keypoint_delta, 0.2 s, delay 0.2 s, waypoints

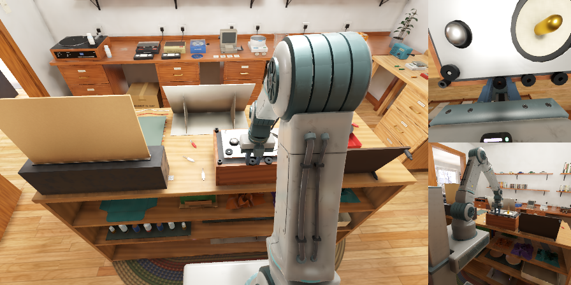R 144 590 491, -1 100 1, 100 0 6, 29. Base. Head -3 45. Camera 736, 0 71 71, 100 0 0

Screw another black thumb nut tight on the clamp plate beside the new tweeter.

R498461503529499501472499500 B500500500 E501500
